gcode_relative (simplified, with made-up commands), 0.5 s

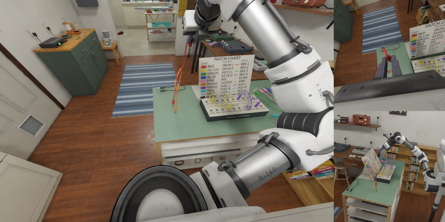R 747 -172 1210, 71 0 -70, 1 -100 0, 13. Base. Camera 248 -10 1356, 66 -8 -75, -12 -99 0

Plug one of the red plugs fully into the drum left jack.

G91 G1 X0.0 Y0.0 Z0.0 A0.0 B0.0 C0.0 S0.0
